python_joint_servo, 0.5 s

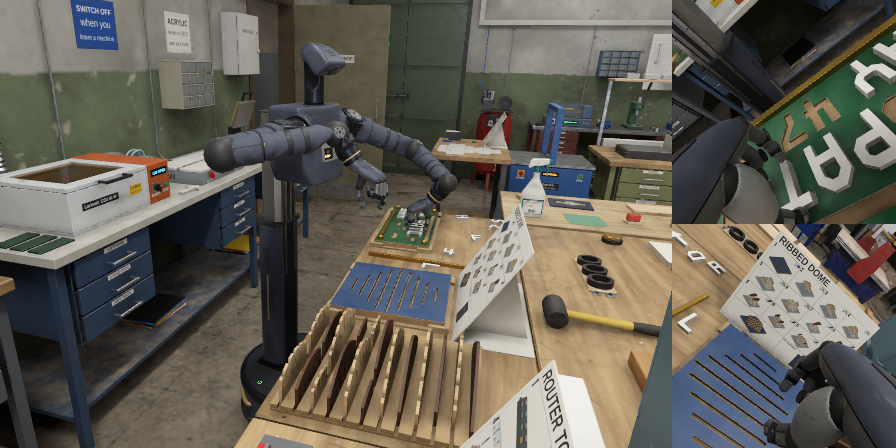R joints 82 86 -71 134 77 -67 34, 426 -291 271, 0 0 -100, 96 29 0, 19, tips 15 23 125, 15 71 125, 6 44 74, -10 40 66, -21 39 59. L joints 59 48 -81 95 101 -98 -119, 383 238 39, -2 1 -100, 97 25 -2, 35, tips 15 -11 124, 15 -78 125, 6 -45 63, -10 -42 56, -22 -41 51. Torso joints 779. Base. Camera 961 -1477 653, -46 83 -32, 87 49 2
right.servo_j([1.428, 1.501, -1.240, 2.344, 1.343, -1.163, 0.600])
right.gripper.move(0.019)
right.move_thumb(0.015, 0.023, 0.125)
right.move_index(0.015, 0.071, 0.125)
right.move_middle(0.006, 0.044, 0.074)
right.move_ring(-0.010, 0.040, 0.066)
right.move_little(-0.021, 0.039, 0.059)
left.servo_j([1.034, 0.840, -1.407, 1.660, 1.765, -1.702, -2.077])
left.gripper.move(0.035)
left.move_thumb(0.015, -0.011, 0.124)
left.move_index(0.015, -0.078, 0.125)
left.move_middle(0.006, -0.045, 0.063)
left.move_ring(-0.010, -0.042, 0.056)
left.move_little(-0.022, -0.041, 0.051)
torso.move(0.779)
base.move(0.000, 0.000, 0.000)

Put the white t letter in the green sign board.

right.servo_j([1.428, 1.502, -1.240, 2.345, 1.343, -1.163, 0.600])
right.gripper.move(0.020)
right.move_thumb(0.015, 0.022, 0.124)
left.servo_j([1.046, 0.850, -1.397, 1.681, 1.778, -1.716, -2.061])
left.gripper.move(0.041)
left.move_thumb(0.015, -0.007, 0.124)
left.move_index(0.015, -0.082, 0.125)
left.move_ring(-0.010, -0.043, 0.056)
left.move_little(-0.021, -0.041, 0.052)
